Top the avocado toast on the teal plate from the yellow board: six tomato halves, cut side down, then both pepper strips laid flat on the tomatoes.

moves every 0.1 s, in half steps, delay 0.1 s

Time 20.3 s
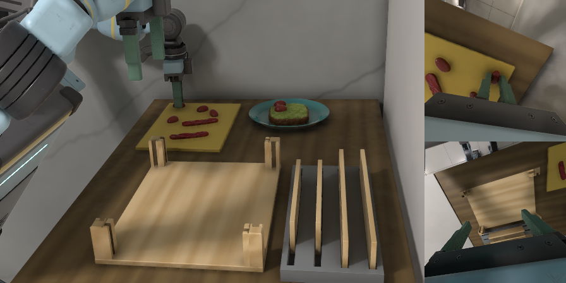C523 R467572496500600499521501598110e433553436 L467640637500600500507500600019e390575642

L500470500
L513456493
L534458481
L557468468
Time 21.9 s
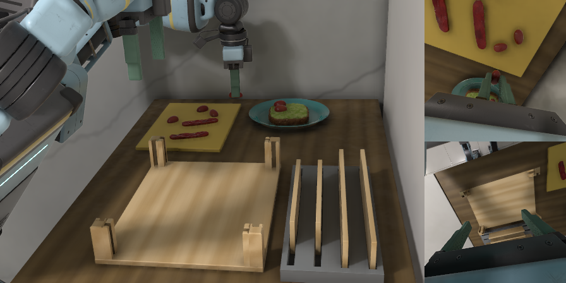C523 R467572496500600499521501598110e433553437 L507628616499600500507500600017e430574634

L597502446
L592508449
L571518461498502498500
L546522475
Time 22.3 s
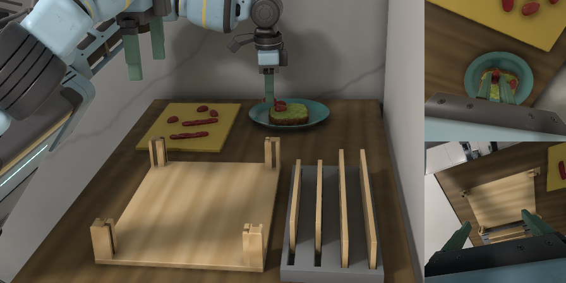C523 R467572496500600499521501598110e433553436 L527629605500600500508500600017e449568618

L521514490
hold
hold
hold
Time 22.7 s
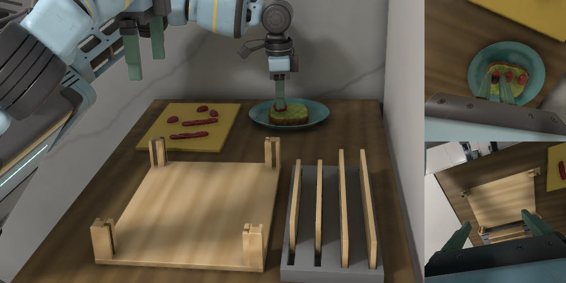C523 R467572496500600499521501598110e433553437 L531632603500600500509500600017e455570613

L502512500
L502524500
L502524500
L500516500
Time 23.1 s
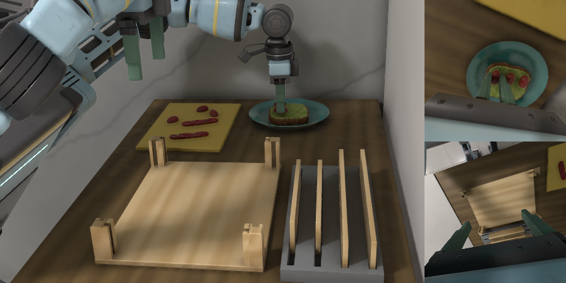C523 R467572496500600499521501598110e433553436 L531635603500600500509500600017e455571613

hold
hold
hold
L500500500500500500505
hold
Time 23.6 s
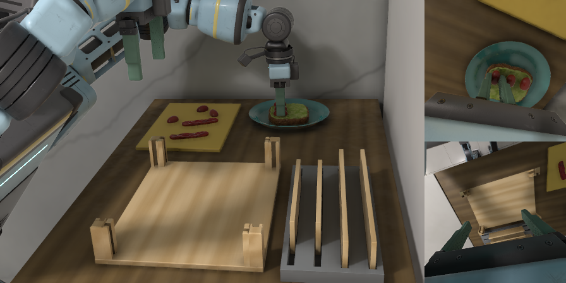C523 R467572496500600499521501598110e433553436 L531636602500600500509500600017e455572613

hold
hold
L500488500
L500468500
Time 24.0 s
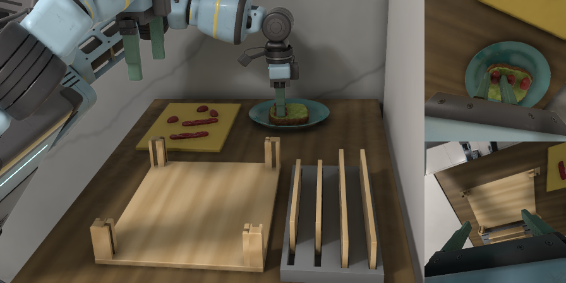C523 R467572496500600499521501598110e433553436 L531636602500600500509500600022e455572613

L488458501500496500500
L464464503500488498500
L437478510500480498500
L415490514502474498500e421484560
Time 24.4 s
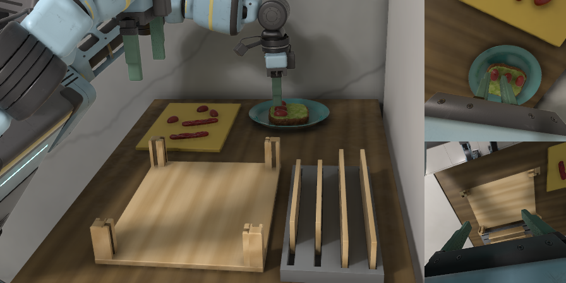C523 R467572496500600499521501598110e433553436 L527629603501600500505500600022e451568615

L401496514502470498500e410494565
L399498512500468496500e408512567
L403502513500468498500e416536566
L415502512500472498500e433548555
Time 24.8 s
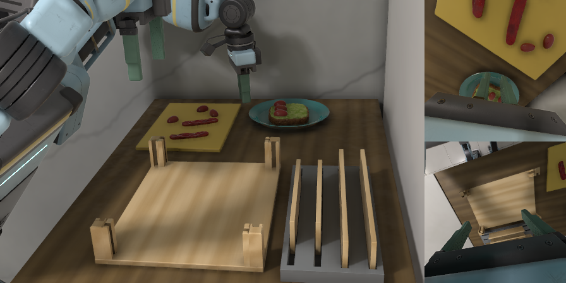C523 R467572496500600500521500598110e433553436 L507627605505600501483500599022e432568630

L425502511502476498500e440552546
L431500509502478500500e443532532
L433502509502480500500e437494514
L433504509502480500500e428460499
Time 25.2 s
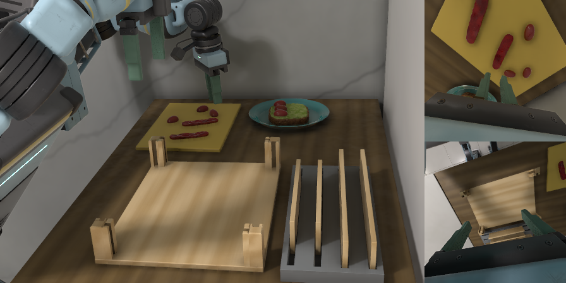C523 R467572496500600499521501598110e433553436 L490628607507600502465500594022e417578640

L425508511502476498500e417456494
L411520513502472498500e405462491
L417528512502474498500
L436530508500480498500
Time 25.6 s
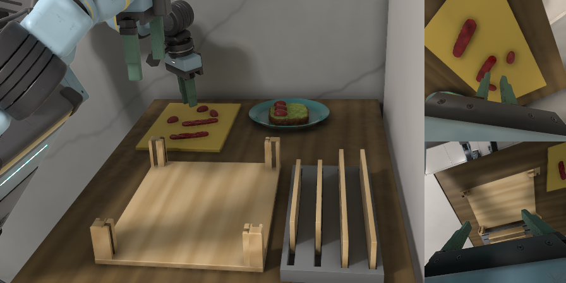C523 R467572496500600499521500598110e433553436 L473630609508600505449500586022e399570639

L464522503500488500500
L486510503
hold
hold
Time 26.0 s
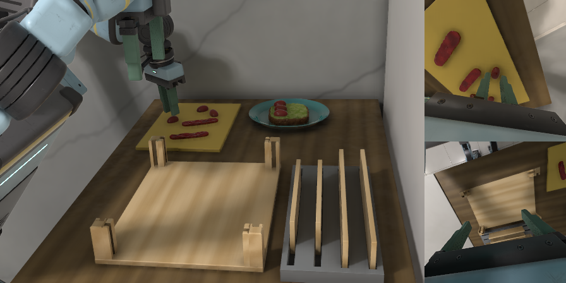C523 R467572496500600499521501598110e433553436 L464635610509599506440500580022e389567638

L500500500500500500506
L502512500
L502524502
L502524500
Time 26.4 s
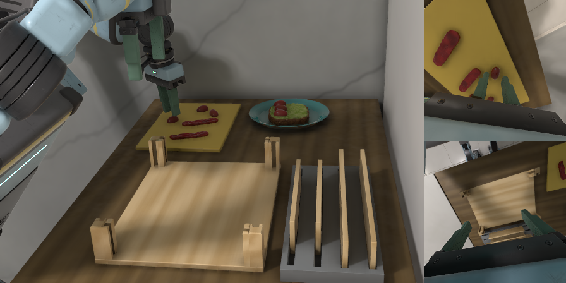C523 R467572496500600499521501598110e433553436 L464636610509599506440501580028e390567638

L500514500
L500506500
L500502500
hold
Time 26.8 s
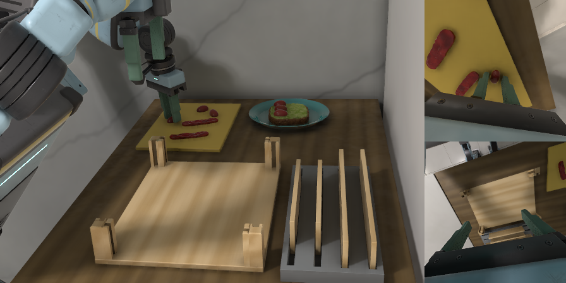C523 R467572496500600499521501598110e433553436 L464639610509599506440500580028e391568638

hold
L500500500500498500497
L500500500500498500496
hold
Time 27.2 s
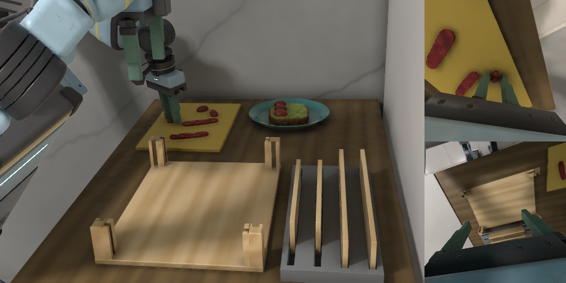C523 R467572496500600499521501598110e433553436 L464639610509599506439500580024e391568638

L500498500500500500497
hold
L500500500500500500497
hold
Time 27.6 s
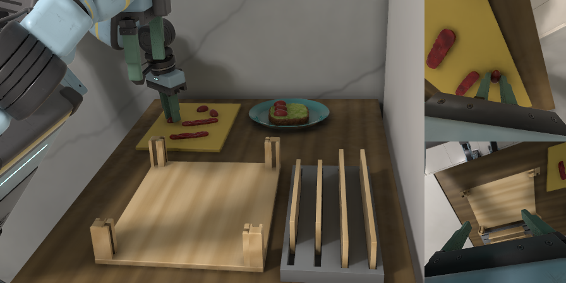C523 R467572496500600499521501598110e433553436 L464639610509599506439500580019e391568638

L500500500500500500497
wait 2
L500498500
L500480500
L504460500500502500500
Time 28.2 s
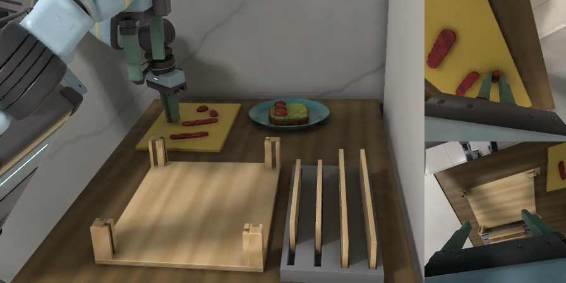C523 R467572496500600499521501598110e433553436 L464639610509599506439500580017e391568638

L522456500500508500500
L548462499500514500500
L574472499500520502500
L590480499500524502500
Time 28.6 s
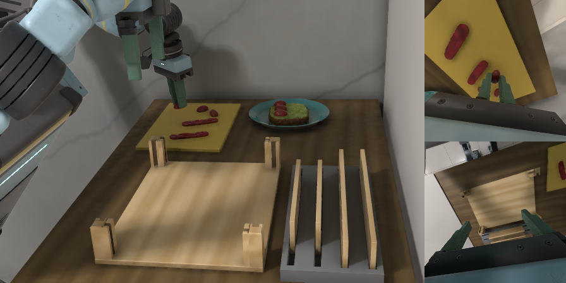C523 R466572496500600499521501598110e433553436 L472629610509599506446500584017e394568638

L594490499500524500500
L590498497500524498500e584534500
L584500498500524498500e576530495
L578500500500522498500e565506484
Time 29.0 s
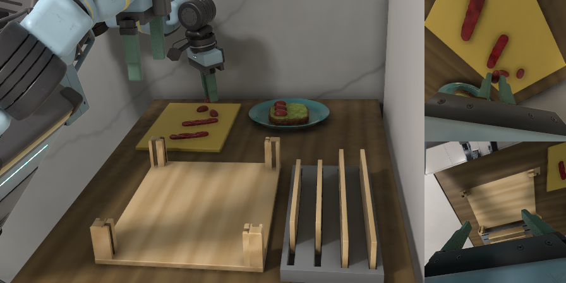C523 R467572496500600499521501598110e433553436 L492628610509600504462500593017e414575640

L576500501500520498500
L586498498502524498500
L598498497502526498500
L604500496500528498500
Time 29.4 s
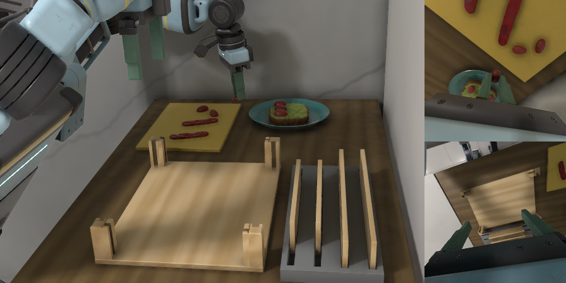C523 R466572496500600499521501598110e433553437 L510628611509600502479500598017e429572634

L604500496500528498500
L602500496500528498500
L598502495500528496500
L580512494500522496500
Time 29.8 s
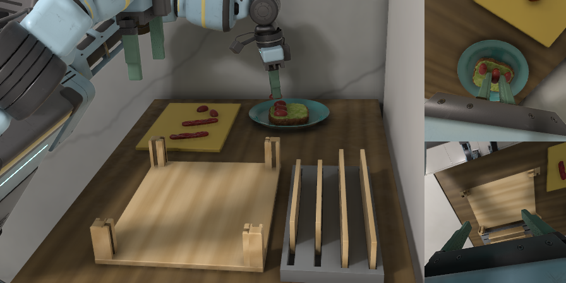C523 R467572496500600499521501598110e433553437 L532628610509600499499501600017e448570620

L556520497502514498500
L528514499502508498500
L510504499
hold
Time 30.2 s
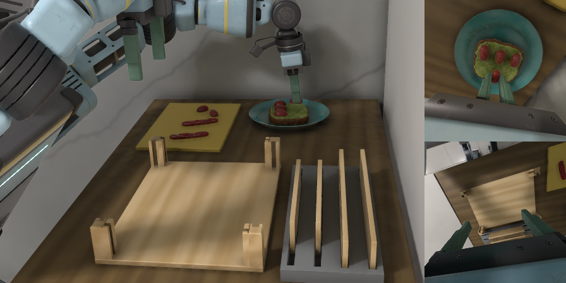C523 R467572496500600499521501598110e433553436 L542631610510599499509500600017e459575610

hold
L502514502
L502526502
L500526502
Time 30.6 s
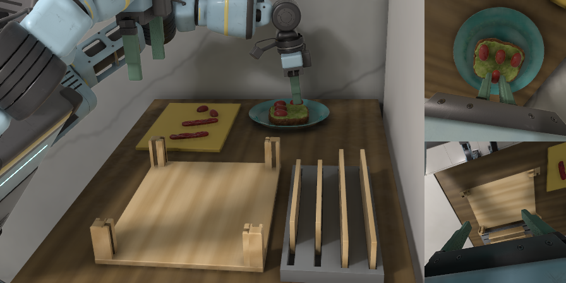C523 R467572496500600499521501598110e433553436 L542633610511599499509500600017e459575610

L500516500
L500508500
hold
hold
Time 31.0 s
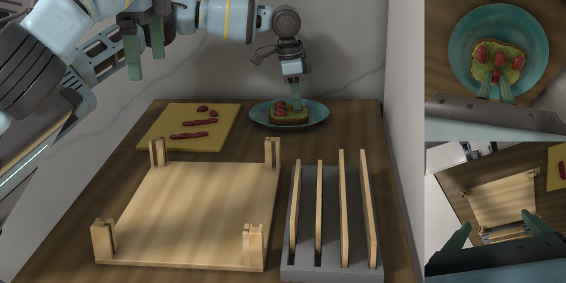C523 R467572496500600499521501598110e433553436 L542636610511599499509500600017e459576611

hold
L500500500500500500505
hold
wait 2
L500488500
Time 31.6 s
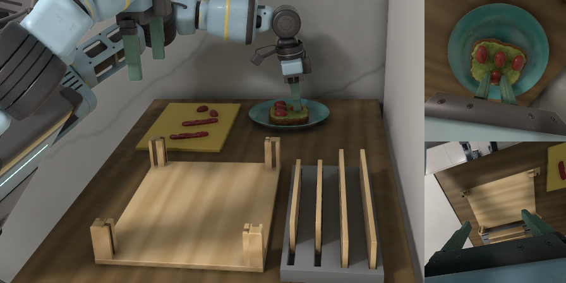C523 R467572496500600499521501598110e433553436 L542636610511599499509500600022e459576611

L500468500
L488458499500508500500
L466464503500522500500
L443478510500538500500
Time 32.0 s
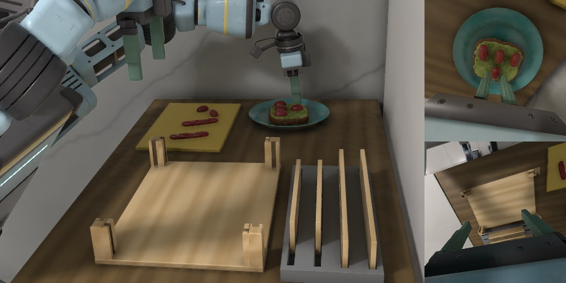C523 R467572496500600499521501598110e433553436 L541631610511599499511500599022e458574611

L421490514500552500500
L407498515500560500500
L405500513500562500500
L405500513502562502500
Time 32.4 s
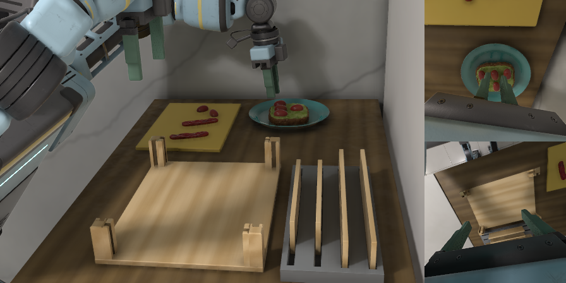C523 R467572496500600499521501598110e433553436 L525628613510599495546500589022e443574626

L403502515502562502500
L403510515500562502500
L405522515500562502500
L419530514500554502500
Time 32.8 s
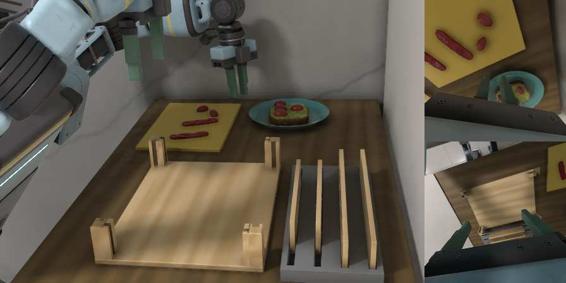C523 R467572496500600500521500598110e433553436 L504628615507599491582500558022e427587640

L439532510500540502500
L462524506500524502500
L484512504
hold
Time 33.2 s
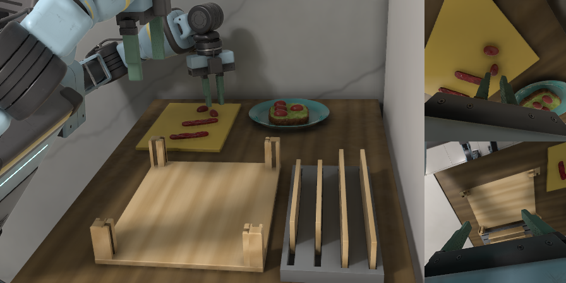C523 R467572496500600499521501598110e433553436 L491634617504599489596499529022e422610644

L498500500
hold
L500500500
L500508500500496500507
L500520500500490500500
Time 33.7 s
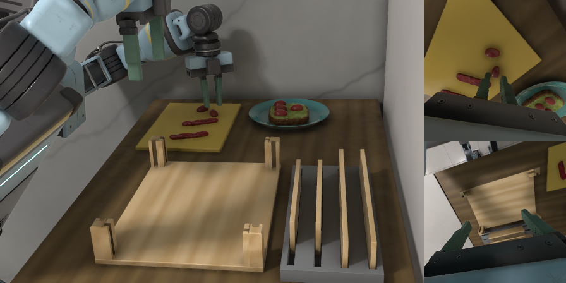C523 R467572496500600499521501598110e433553436 L490634617503599490596500529022e421611644

L500526500500488500500
L500522500
L498512500
hold
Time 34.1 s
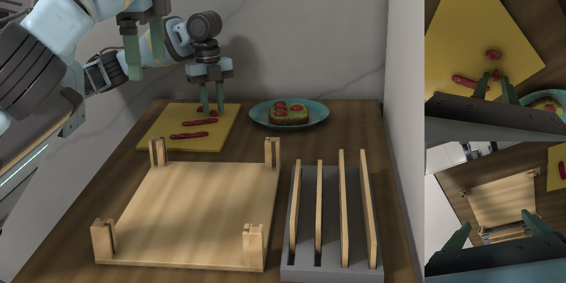C523 R467572496500600499521501598110e433553436 L490639617504599490594500535029e421615644

L500500500
hold
hold
L500500500500500500497
L500500500500500500496
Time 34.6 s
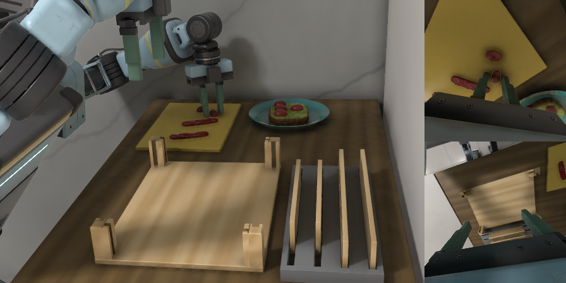C523 R467572496500600499521501598110e433553436 L490639617504599490594500535029e421616644

hold
L500500500500500500497
hold
L500500500500500500497
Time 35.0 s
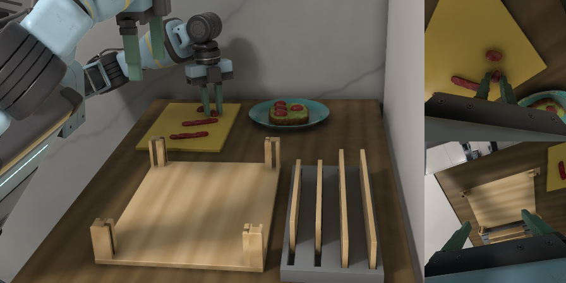C523 R467572496500600499521501598110e433553436 L490639617504599490594500535022e421616644

hold
L500500500500500500497
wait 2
L500490500
L500468500
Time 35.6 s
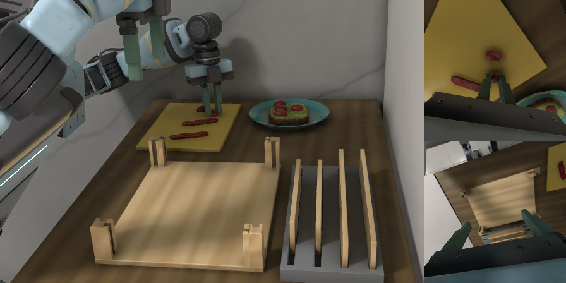C523 R467572496500600499521501598110e433553436 L490639617504599490594500535017e421616644

L516456500500490500500
L542458500500474500500
L570466501500458500500
L593474503500444500500
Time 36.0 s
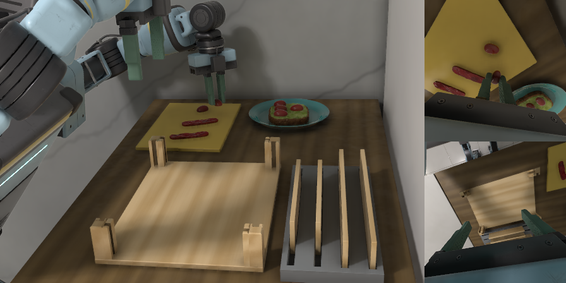C523 R466572496500600499521501598110e433553436 L494632617505599490590500543017e423603644

L607482502500434500500
L617492501500428500500
L619500501500428498500
L615502501500432498500
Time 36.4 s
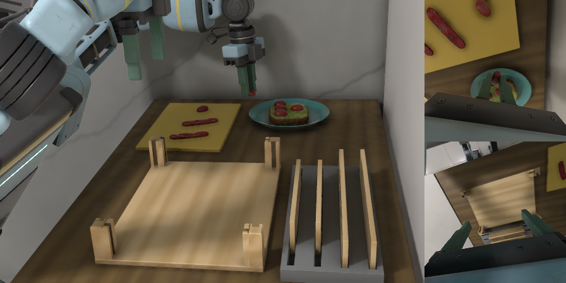C523 R466572496500600499521501598110e433553437 L516627618507600494560500580017e436576632

L605504502498436498500
L585516502498448498500
L560524502500464498500
L532518501500480498500
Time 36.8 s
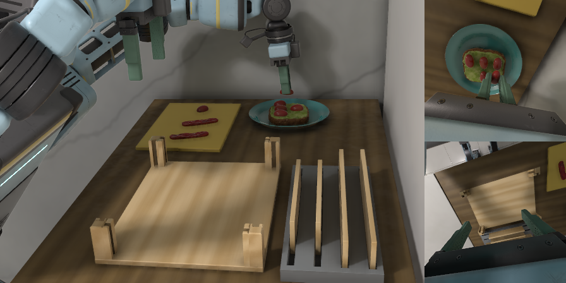C523 R467572496500600499521501598110e433553436 L537628618510599497521501598017e456574614

hold
hold
hold
L500514502
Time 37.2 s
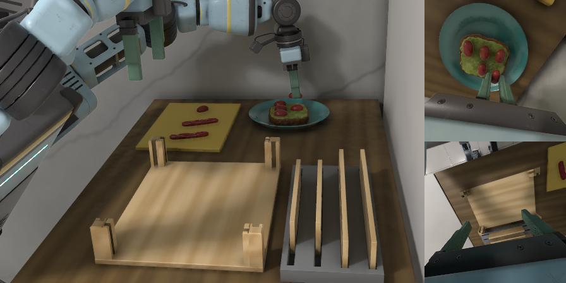C523 R467572496500600499521501598110e433553436 L542631618511599499509501600017e460576610

L500528502
L498528500
L500518500
hold
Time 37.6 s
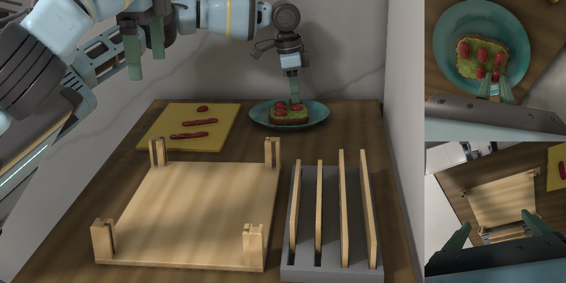C523 R467572496500600499521501598110e433553436 L542635619511599499509500600017e460578611

L500502500
hold
hold
L500500500500500500504
hold
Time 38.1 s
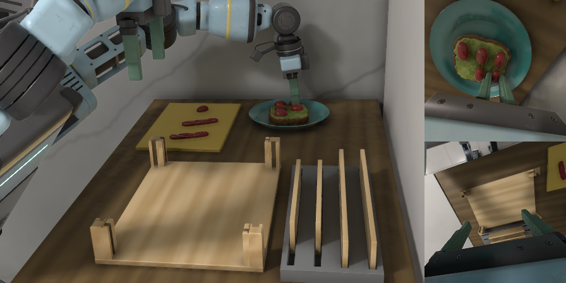C523 R467572496500600499521501598110e433553436 L542636619511599499509500600017e460578612

hold
hold
L500488500
L500468500
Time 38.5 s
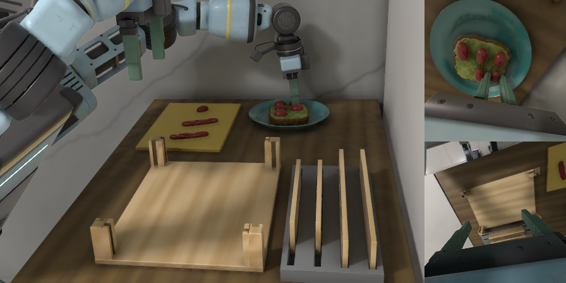C523 R467572496500600499521501598110e433553436 L542636619511599499509500600021e460578612

L486458501500496502500
L460466504500490504500
L433478511500484504500
L407490517500478504500
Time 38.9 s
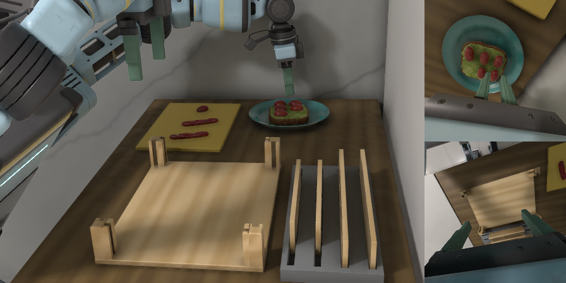C523 R467572496500600499521501598110e433553436 L537628619509600499504500600021e456574614

L393496518501474506500e406484571
L391500517499474506500
L397502514499476506500
L407504513499478508500
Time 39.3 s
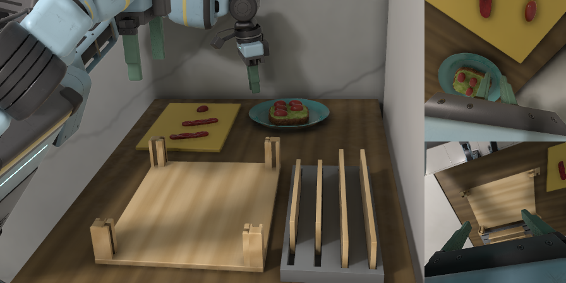C523 R467572496500600500521500598110e433554437 L514628622507600500485501599021e436571629

L415504514499480508500e440550548
L427508513501482506500
L439512510500484504500e455544530
L444514507498486504500e454516519
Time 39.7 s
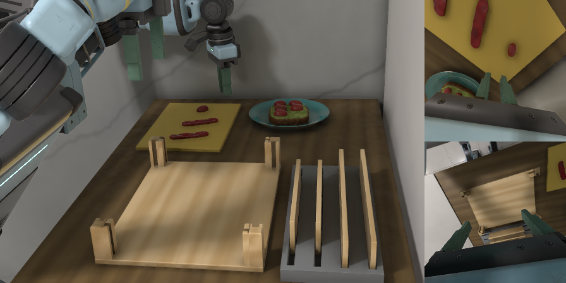C523 R467572496500600499521501598110e433554436 L497629625503600501471500596021e422582640

L446516507498486504500e450484507
L447520509500488504500e450470501
L451524509500488504500
L468518505498492502500
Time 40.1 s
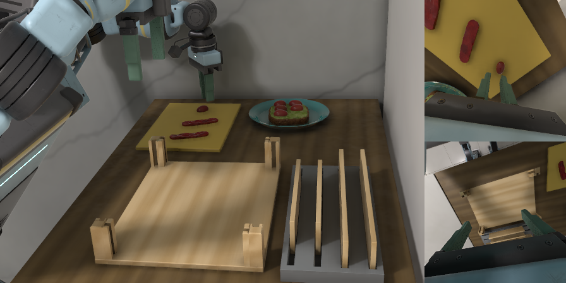C523 R467572496500600499521501598110e433553436 L485633626501600501462500592021e411581643

hold
hold
hold
L500514500500500502507
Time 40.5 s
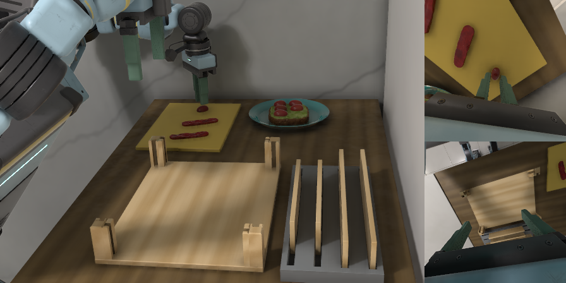C523 R467572496500600499521501598110e433553436 L483635626501600500460500591021e407579643

L500526500
L502524500
L502516500
L500508500
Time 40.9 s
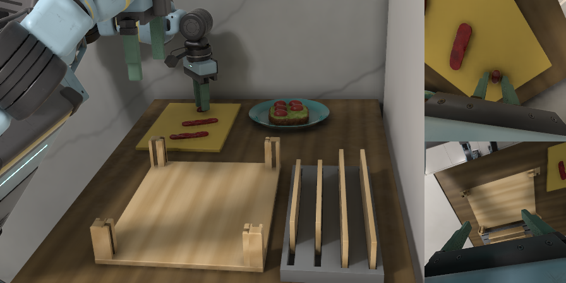C523 R467572496500600499521501598110e433553436 L483639626500600500460500591028e407580643

hold
hold
L500500500500498498497
L500500500500498498496
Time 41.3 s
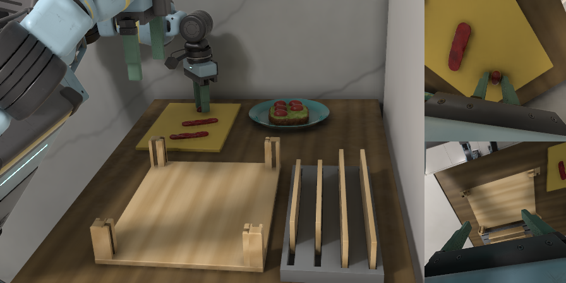C523 R467572496500600499521501598110e433553436 L483640626500600500459500591027e408580643

L500500500500500500500
L500500500500500502497
hold
L500500500500500500497
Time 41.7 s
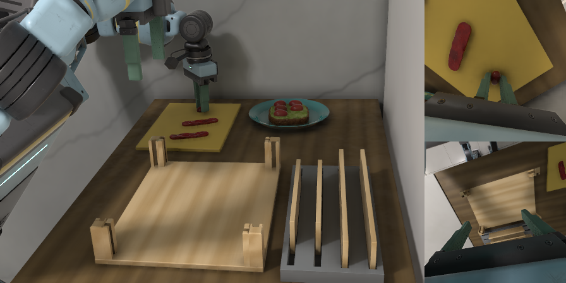C523 R467572496500600499521501598110e433553436 L483640626500600500459500591021e407580643

hold
L500500500500500500497
L500488500
L500468500
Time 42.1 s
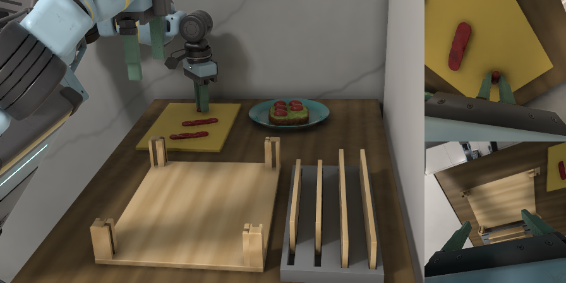C523 R467572496500600499521501598110e433553436 L483640626500600500459500591017e407580643

L512456495500504500500
L531458487500508500500
L544470482500512500500
L548482479500512500500
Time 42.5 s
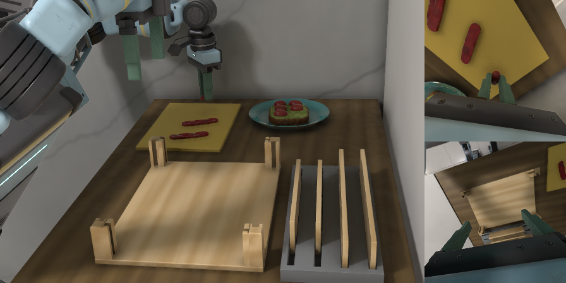C523 R466572496500600499521501598110e433553436 L487631624500600500463500593017e411581643

L548488479500512500500e545486484
L550488479500512498500e541450470
L562490472500516498500e552432455
L573498467500518500500e567442445
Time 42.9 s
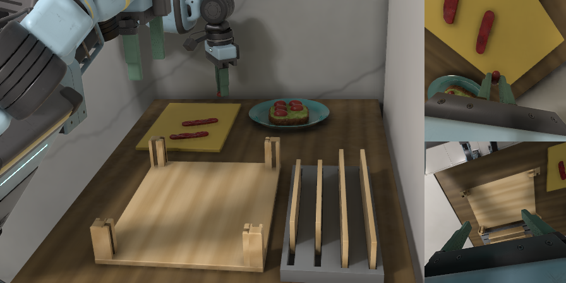C523 R466572496500600499521501598110e433553437 L498628620500600500472500596017e422578639

L583502464500520500500
L587502463500522498500
L589500461500524498500
L589500461500522498500
